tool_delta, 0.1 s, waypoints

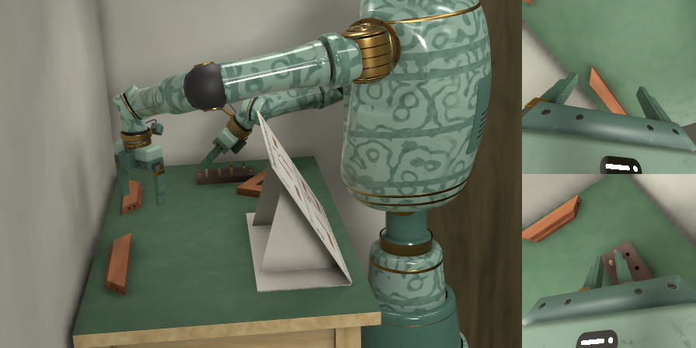R -179 699 2134, -68 71 18, 27 1 96, 22. L -300 644 1733, 0 100 0, 78 0 -63, 106. Base. Camera 765, -2 33 94, 100 5 0

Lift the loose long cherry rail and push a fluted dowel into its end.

R500500502501501499500 L465511527500500455500 B500500500
